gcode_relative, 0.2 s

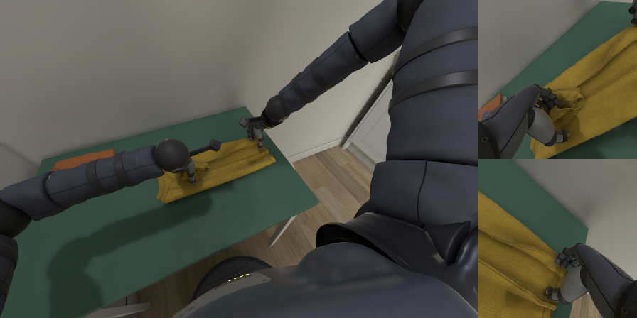R 522 -278 34, -14 0 -99, 99 1 -14, 50, tips 15 14 124, 21 79 125, 4 79 125, -12 80 122, -28 82 109. L 472 -2 40, -11 0 -99, -99 -1 11, 56, tips 15 -11 124, 21 -82 125, 4 -82 125, -13 -82 122, -28 -84 109. Base. Head -23 52. Camera 119 -30 530, 56 -24 -79, -40 -92 0

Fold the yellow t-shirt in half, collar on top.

T1 G91 G1 X-3.6 Y-0.8 Z1.1 A-0.1 B1.1 C0.0 S50.2
T2 G91 G1 X-5.3 Y0.1 Z0.0 A0.2 B0.5 C0.0 S55.6
